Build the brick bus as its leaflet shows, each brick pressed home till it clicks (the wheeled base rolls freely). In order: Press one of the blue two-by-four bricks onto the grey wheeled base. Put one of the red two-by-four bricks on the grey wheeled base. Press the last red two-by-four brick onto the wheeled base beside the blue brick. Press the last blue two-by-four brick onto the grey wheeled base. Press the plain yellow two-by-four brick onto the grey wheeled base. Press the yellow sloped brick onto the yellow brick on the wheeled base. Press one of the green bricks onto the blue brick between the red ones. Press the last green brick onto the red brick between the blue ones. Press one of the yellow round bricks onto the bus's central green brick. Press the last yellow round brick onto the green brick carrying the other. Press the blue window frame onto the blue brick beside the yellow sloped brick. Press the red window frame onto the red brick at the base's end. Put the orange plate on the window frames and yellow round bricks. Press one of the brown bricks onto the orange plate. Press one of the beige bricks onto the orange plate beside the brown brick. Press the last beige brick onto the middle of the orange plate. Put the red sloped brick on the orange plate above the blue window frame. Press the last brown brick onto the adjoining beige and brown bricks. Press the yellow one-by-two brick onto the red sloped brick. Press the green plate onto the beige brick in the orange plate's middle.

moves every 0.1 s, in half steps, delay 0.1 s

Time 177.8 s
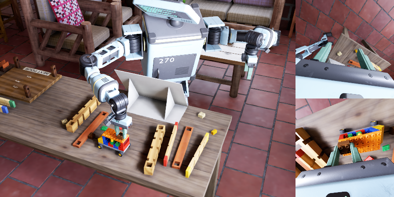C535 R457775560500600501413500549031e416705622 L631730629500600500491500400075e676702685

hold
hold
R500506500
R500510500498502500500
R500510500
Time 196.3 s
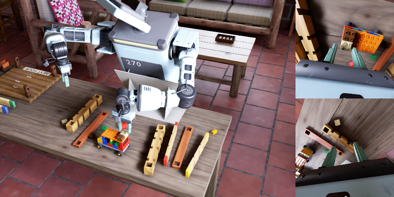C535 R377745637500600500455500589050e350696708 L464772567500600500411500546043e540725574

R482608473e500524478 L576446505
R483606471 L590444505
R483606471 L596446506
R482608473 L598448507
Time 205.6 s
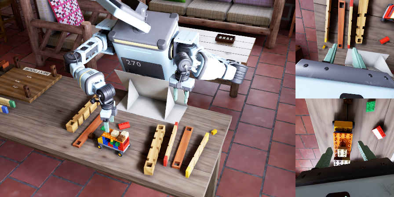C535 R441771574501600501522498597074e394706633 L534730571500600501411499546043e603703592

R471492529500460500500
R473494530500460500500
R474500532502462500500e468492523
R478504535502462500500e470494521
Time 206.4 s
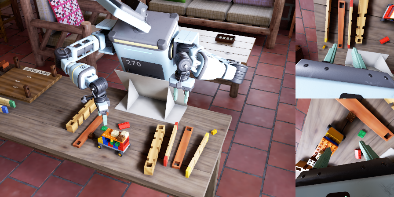C535 R431771590501600500460500592082e379705643 L534730571499600500411499546043e603703592

R500512538502462500500
R506514538500460500500
R510516534500460500500
R517520533500460500500
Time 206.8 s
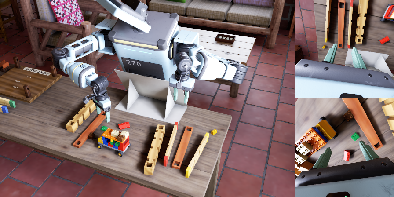C535 R431774598501600500435500576082e375706647 L534730571500600501411499546043e603703592

R521522530500462500500
R524524526500462500500e505504495
R526522525502462500500
R527522523500460500500
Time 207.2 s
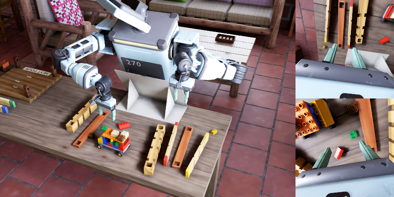C535 R436778604500600500416500555082e374708647 L534730571500600501411499546043e603703592

R529522521500460500500
R529524519500462500500
R531524518500462500500
R532524516500460500500
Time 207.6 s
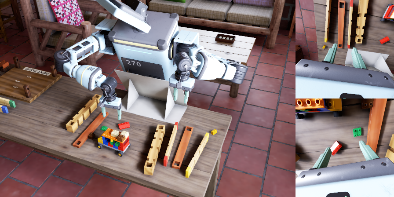C535 R441783608500600500405500532082e377710645 L534730571500600500411499546043e603703592

R532522514500460500500
R534522514500462500500
R534524516500462500500
R532524514500460500500
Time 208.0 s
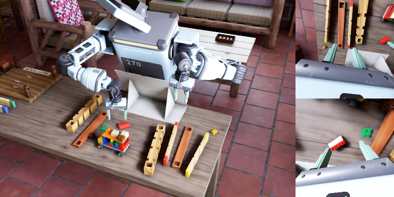C535 R449788611500600500400500499082e381713642 L534730571500600501411499546043e603703592

R529522511500464500500
R527520509500468500500
R521514506500476500500
R513510504500484500500e514498490
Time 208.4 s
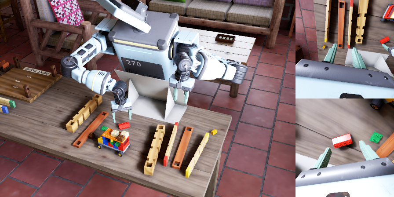C535 R455793613500600500404500474082e386716638 L534730571500600501411499546043e603703592

R506508503
R502508500
R500506500500500500500
hold
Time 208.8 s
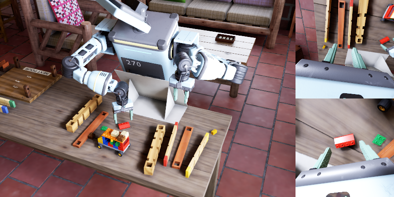C535 R456795614500600500405500469082e388716637 L534730571500600501411499546043e603703592

hold
hold
R500510498
R500520498
R500528500
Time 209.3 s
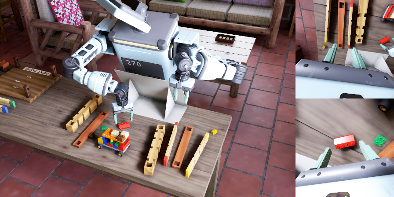C535 R456796614500600500405500469082e388717637 L534730571500600500411499546043e603703592

R498532500
R500530500
R500520500
R500510500
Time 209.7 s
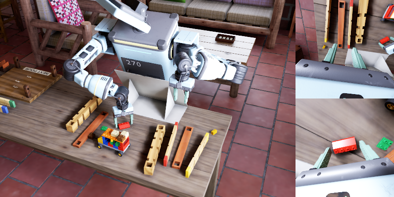C535 R456802614500600500405500469082e389721637 L534730571500600501411499546043e603703592

hold
hold
R500500500500498500460
R500500500500498500460
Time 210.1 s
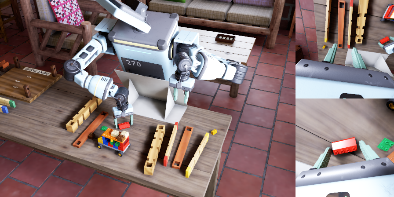C535 R456803614500600500405500469082e389721637 L534730571500600501411499546043e603703592

R500500500500500500460
R500500500500500500460
R500498500500500500490
R500494500500502500490
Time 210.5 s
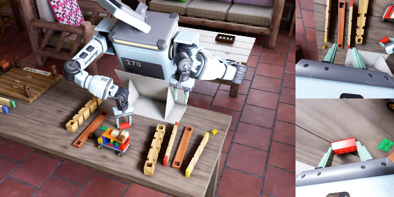C535 R456803614500600500405500468063e389721637 L534730571500600501411499546043e603703592

R498488498500504500490
R499480496500508500500
R497474491500514500500
R494470487500524500500
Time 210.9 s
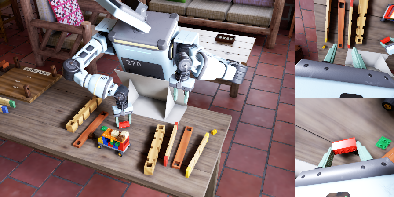C535 R456801613500600500404500471063e388720637 L534730571500600501411499546043e603703592

R492470485500532500500
R493470483500536500500
R493472483500538500500
R491472480500540500500
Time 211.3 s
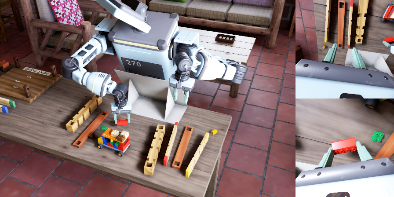C535 R454793610500600500400500496063e387718638 L534730571500600501411499546043e603703592

R491472480500540500500e496482501
R491472480498538500500
R491472480498538500500
R493474483500540500500
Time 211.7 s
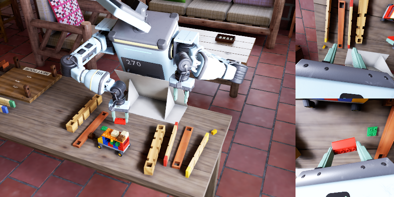C535 R453787606500600500403500525063e386714638 L534730571500600501411499546043e603703592

R493470481500540500500 L500500500
R491472480500538500500
R491472480500538500500
R491472482500540500500
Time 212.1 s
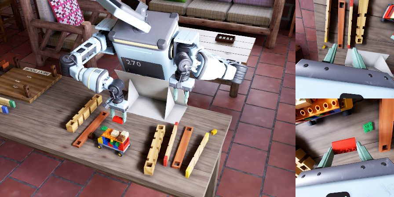C535 R451782602500600500413500549063e386713638 L534730571500600501411499546043e603703592

R491472480498540500500e498482500
R491472482500538500500e498480500
R493472483500538500500e500484498
R493472481500540500500e500488498
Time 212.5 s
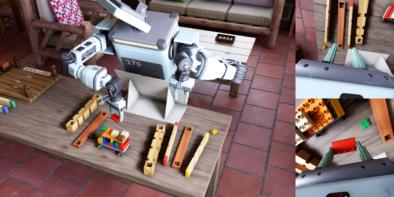C535 R449775598500600500433500574063e385709638 L534730571500600501411499546043e603703592

R491474480498540500500e502488498
R492474478498538500500e502486498
R490476478500538500500e502488498
R490484476500538500500e505494497
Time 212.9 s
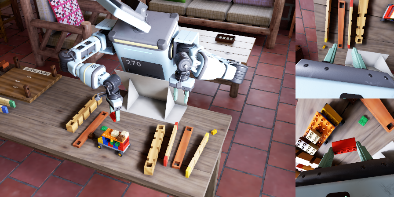C535 R447769593500600500458500591063e386706638 L534730571500600500411499546043e603703592

R489490472500540500500e505496497
R489500472500540500500e507500495
R487504471498538500500e507502495
R487508469498538500500
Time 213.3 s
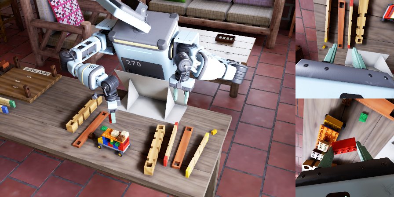C535 R444768587500600500486500599063e387706637 L534730571500600501411499546043e603703592

R487510469498538500500
R489512470500538500500
R487512471500540500500
R488516474498540500500
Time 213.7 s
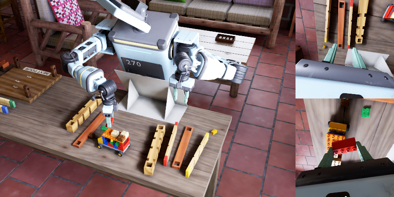C535 R442770581500600500515500599063e389707635 L534730571500600501411499546043e603703592

R490518474498538500500
R492518478498534500500
R491516482500528500500e509504495
R494512487500520500500e507500497
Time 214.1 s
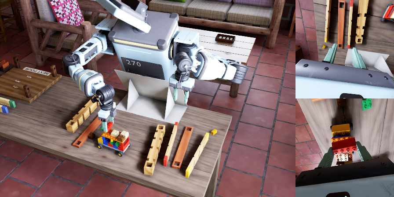C535 R440774576500600500538500592063e391710634 L534730571500600501411499546043e603703592

R497508491500514500500
R499508496
R498506498
R500504500
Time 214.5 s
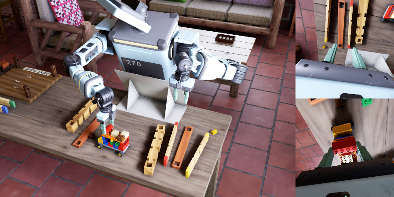C535 R439776574500600500549500587063e392711634 L534730571500600501411499546043e603703592

hold
hold
hold
R500502498500500498500
R500504498503500496500
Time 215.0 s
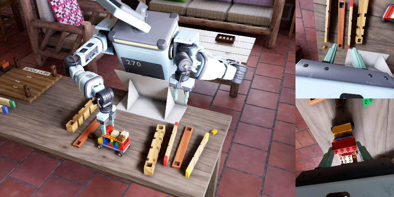C535 R439776574500600500548500588063e392711634 L534730571500600501411499546043e603703592

R500506498
R500508498
R502508498
R502508500
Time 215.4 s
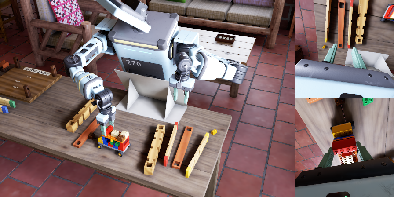C535 R439778574501600501548498588063e393712634 L534730571500600501411499546043e603703592

R500512500
R498518502
R497526504
R497534504502500500500
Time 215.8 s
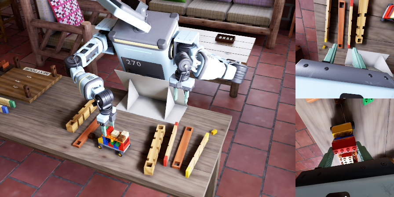C535 R439778574501600501548499588063e393713633 L534730571500600500411499546043e603703592

R497538506
R499538506
R499540506
hold
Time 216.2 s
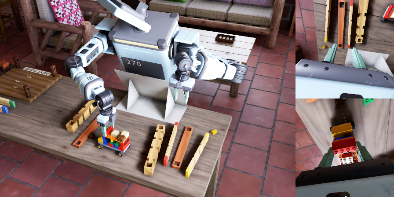C535 R439779574501600501548498587063e394713633 L535730571500600500411499546043e603703592

hold
R499520504
R500506500500500500511
R500502500
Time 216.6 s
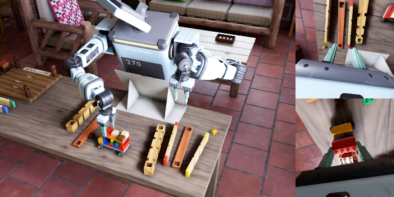C535 R439779574501600501548498587063e394713633 L535730571500600501411499546043e603703592

R500500500
hold
hold
R500494500
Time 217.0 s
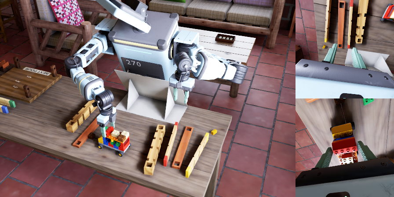C535 R439779574501600501548498588074e393713633 L534730571499600500411499546043e603703592

R500486500
R496474501e491480505
R489468506500500500477e485476508
R475472518e471480515
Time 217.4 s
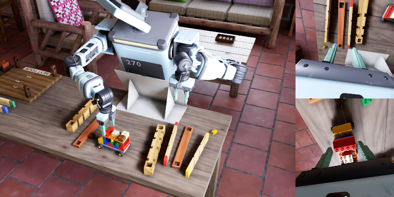C535 R439775574501600501548498587073e393711633 L534730571500600500411499546043e603703592

R459482527500498500500
R441506537
R432532543500498500500
R431558547500496500500
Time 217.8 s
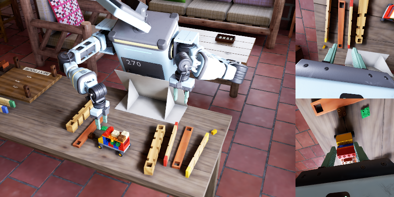C535 R429773580501600501548499588051e384709639 L534730571499600501411499546043e603703592

R434570543
R443574539500496500500e460526542
R452566532
R466548523500498502500
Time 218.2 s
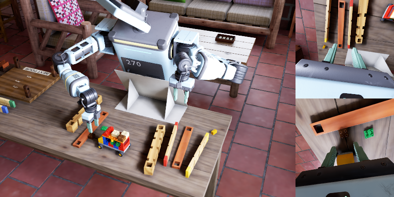C535 R416788590501600500545499589051e373715649 L534730571500600501411499546043e603703592

R477532514500498502500
R489518506
R495512503
hold
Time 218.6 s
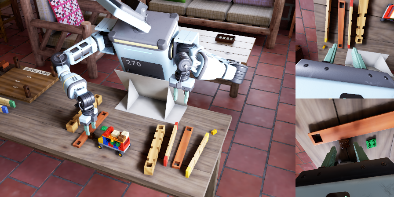C535 R411794592500600500544500590051e370718653 L534730571500600500411499546043e603703592

hold
hold
R500510498
R501520496500498500500
R501530496
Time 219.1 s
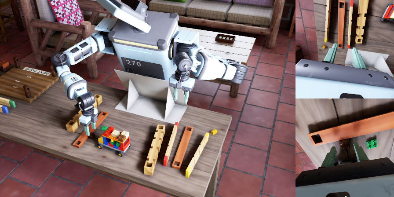C535 R411795592500600500544500590051e370719653 L534730571500600500411499546043e603703592

R500532498
R502528500
R502520500
R500510500
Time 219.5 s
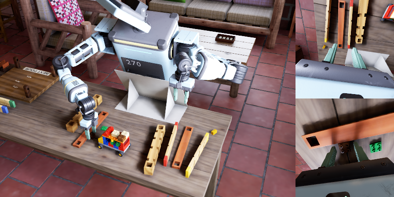C535 R411802592500600500544500590051e372722652 L534730571500600501411499546043e603703592

hold
R500500500
R500500500500498500460
R500500500500498500460
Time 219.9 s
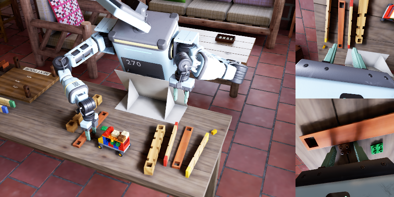C535 R411803592500600500544500590051e372723652 L534730571500600501411499546043e603703592

R500500500500500500460
R500500500500500500469
R500498500
R500494500
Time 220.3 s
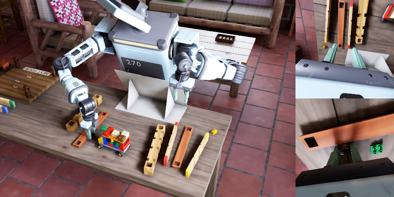C535 R411803592500600500543500590031e372723652 L534730571500600501411499546043e603703592

R502486498500498500500
R505474497500492500500
R509460495500486500500
R514450492500476500500
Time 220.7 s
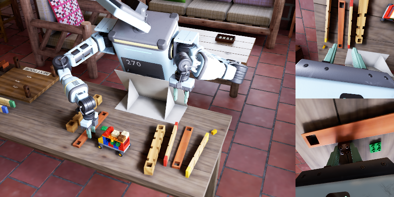C535 R412801592500600500542500591031e372721652 L534730571500600501411499546043e603703592

R520444487500468500500e507466485
R525440484502464500500e509462481
R527440484502462500500e514466480
R527442484502462500500
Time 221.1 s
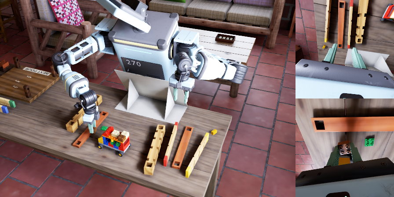C535 R416788589500600500520500598031e373715649 L534730571500600500411499546043e603703592

R527440482500462500500
R527444484500462500500
R529444483500462500500
R534452479500462500500
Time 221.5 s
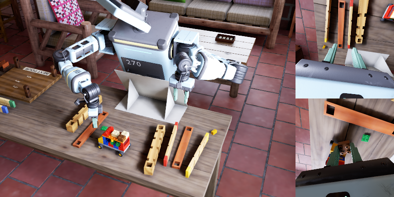C535 R422775586500600500491500600031e376709646 L534730571500600501411499546043e603703592

R539464476500462500500
R547478472500462500500
R552490468500462502500e549490464
R557496465500460502500
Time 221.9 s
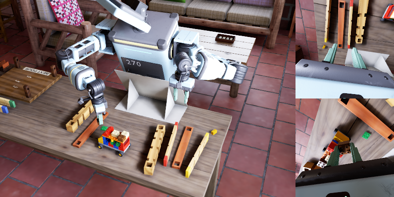C535 R430767580501600500463500593031e383706640 L534730571500600501411499546043e603703592

R559500465500460500500
R559504465500462500500
R559506465500462500500
R559508465500462500500
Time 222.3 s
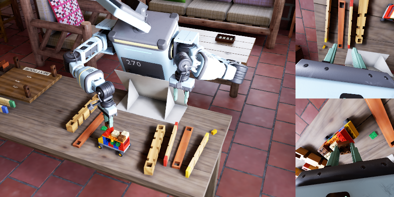C535 R442767573500600500438500578031e395706632 L534730571500600501411499546043e603703592

R556512467500462500500
R550512470500466500500
R543510475500470500500
R529508483500478500500
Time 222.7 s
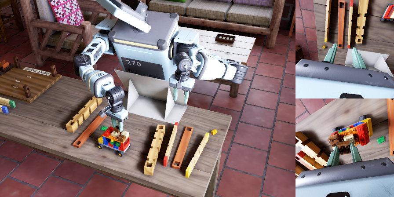C535 R454769566501600501419500559031e409708627 L534730571500600501411499546043e603703592

R518506489498486500500
R509504493
R502506498
R500504500e502494498
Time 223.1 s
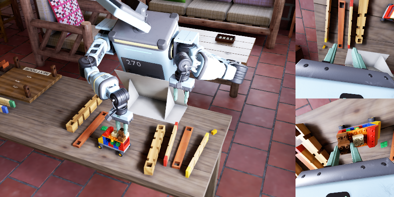C535 R459771563501600500413501549031e415709625 L534730571500600501411499546043e603703592

hold
hold
R500502502502500500500
hold
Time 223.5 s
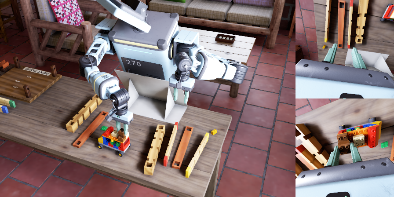C535 R459771563501600500413501549031e415708625 L534730571500600501411499546043e603703592

R500500500
hold
R502504498498500498500
R505510497496500497500
R502512498
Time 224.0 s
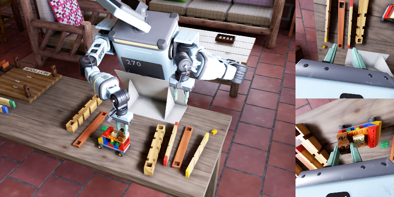C535 R459771563501600500413501549031e415709625 L534730571500600501411499546043e603703592

R502510500
R502510502
R500516502
R499522504502498500500
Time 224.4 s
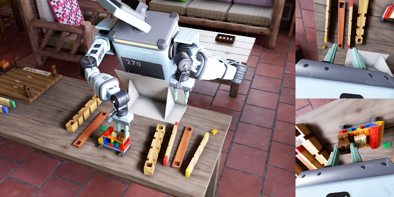C535 R459773562502600499413502549031e415710625 L534730571500600500411499546043e603703592

R499530504
R499534506
R499536506
R499538506504500503500
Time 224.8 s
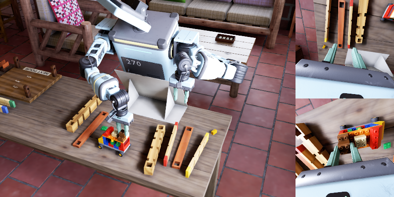C535 R459773562503600498413503549031e415710625 L534730571500600500411499546043e603703592

hold
hold
hold
hold
